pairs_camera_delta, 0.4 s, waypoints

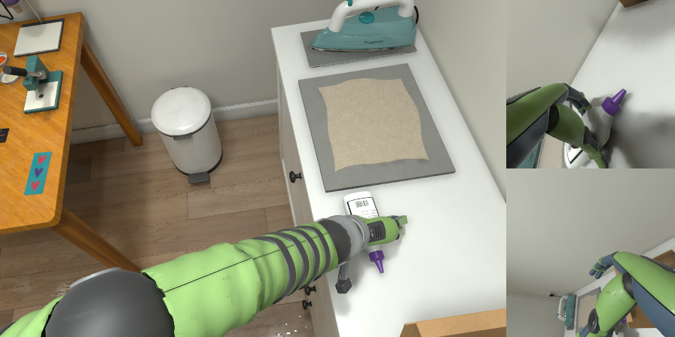R 245 168 355, -15 -76 63, 96 4 28, 118, tips 15 -28 141, 23 110 144, 6 110 144. L 238 126 839, 6 4 100, -98 16 6, 70, tips 14 5 146, 23 -78 144, 6 -81 144. Camera 825, -8 -49 -87

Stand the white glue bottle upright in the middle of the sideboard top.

R: position x=+0 y=+0 z=+0 rotation rx=+0.0 ry=+0.1 rz=+0.0 | L: position x=+0 y=-13 z=-22 rotation rx=-7.9 ry=+0.0 rz=-2.3 grip=-15 thumb thumb_x=+1 thumb_y=-28 thumb_z=+4 index index_x=-2 index_y=+22 index_z=-5 middle middle_x=+0 middle_y=+15 middle_z=-4
